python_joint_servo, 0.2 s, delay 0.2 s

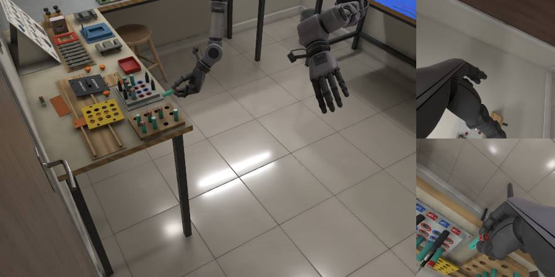R joints -31 -7 59 -110 -33 -42, 187 -276 834, 74 -66 -13, -10 8 -99, 11, tips 15 33 124, 21 59 126, 5 59 125, -12 42 56, -28 39 51. L joints -10 20 122 159 57 -169, 481 333 1126, 34 53 -78, -92 2 -39, 96, tips 15 12 123, 26 -105 124, 5 -106 125, -16 -106 122, -40 -102 103. Torso joints 706. Base. Camera 1366 306 1778, -68 -25 -69, -33 94 -2
right.servo_j([-0.536, -0.117, 1.025, -1.928, -0.581, -0.725])
right.gripper.move(0.011)
right.move_thumb(0.015, 0.033, 0.124)
right.move_index(0.021, 0.059, 0.126)
right.move_middle(0.005, 0.059, 0.125)
right.move_ring(-0.012, 0.042, 0.056)
right.move_little(-0.028, 0.039, 0.051)
left.servo_j([-0.173, 0.347, 2.131, 2.771, 0.988, -2.956])
left.gripper.move(0.096)
left.move_thumb(0.015, 0.012, 0.123)
left.move_index(0.026, -0.105, 0.124)
left.move_middle(0.005, -0.106, 0.125)
left.move_ring(-0.016, -0.106, 0.122)
left.move_little(-0.040, -0.102, 0.103)
torso.move(0.706)
base.move(0.000, 0.000, 0.000)

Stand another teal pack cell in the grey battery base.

right.servo_j([-0.698, -0.154, 1.416, -1.035, -0.478, -1.656])
right.gripper.move(0.000)
right.move_thumb(0.016, 0.044, 0.121)
right.move_index(0.021, 0.053, 0.123)
right.move_middle(0.005, 0.053, 0.123)
right.move_little(-0.027, 0.039, 0.051)
left.servo_j([-0.173, 0.345, 2.131, 2.770, 0.987, -2.956])
